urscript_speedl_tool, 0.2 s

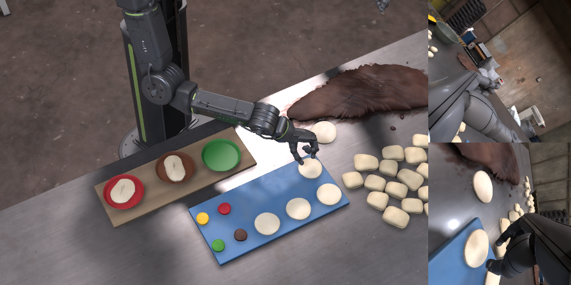R 238 1628 1088, 28 85 -45, 84 1 54, 14, tips 12 20 104, 13 58 105, 5 37 63, -8 34 56, -18 34 49. L 372 1269 1345, -44 -10 -89, -89 -10 45, 81, tips 13 10 103, 18 -89 104, 3 -89 105, -11 -90 102, -24 -88 86. Camera 1693, -1 82 57, 100 1 0

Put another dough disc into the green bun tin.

speedl(in_tool([0.015, 0.009, 0.033, -0.02, -0.01, -0.02]), a=5) # right
rq_move(211) # right
set_thumb([0.000, 0.000, 0.000]) # right
set_index([0.000, 0.000, 0.000]) # right
set_middle([0.000, 0.000, 0.000]) # right
set_ring([0.000, 0.000, 0.000]) # right
set_little([0.000, 0.000, 0.000]) # right
speedl(in_tool([0.000, -0.001, -0.002, 0.00, 0.00, 0.00]), a=5) # left
rq_move(0) # left
set_thumb([0.000, 0.000, 0.000]) # left
set_index([0.000, 0.000, 0.000]) # left
set_middle([0.000, 0.000, 0.000]) # left
set_ring([0.000, 0.000, 0.000]) # left
set_little([0.000, 0.000, 0.000]) # left
